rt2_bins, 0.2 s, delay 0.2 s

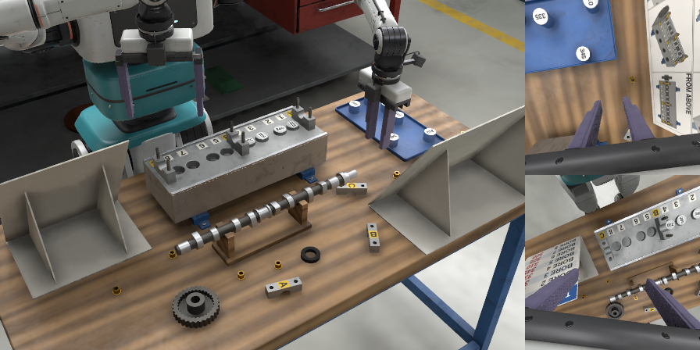R 372 -94 294, 0 0 -100, 50 87 0, 128. L 471 404 95, 0 0 -100, 100 1 0, 40. Base. Camera 1396 -513 995, -66 42 -62, 54 84 0

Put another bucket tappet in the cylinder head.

0 128 128 128 128 128 128 0 116 155 118 128 128 128 175 128 128 128
